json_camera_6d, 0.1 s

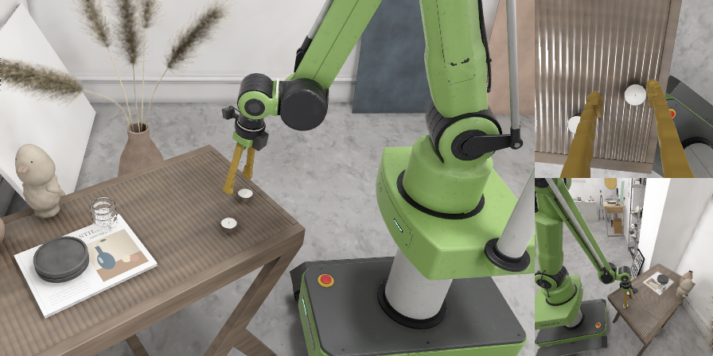R -72 6 1236, -19 71 68, 57 -49 67, 64. Camera 830, 7 -79 -61
{"arm": {"position": [-0.072, 0.006, 1.236], "rotation": [-0.801, -0.513, 0.309, 0.567, -0.485, 0.665], "gripper": 0.064}}

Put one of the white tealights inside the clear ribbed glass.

{"arm": {"position": [-0.063, 0.007, 1.238], "rotation": [-0.875, -0.408, 0.258, 0.454, -0.510, 0.731], "gripper": 0.064}}
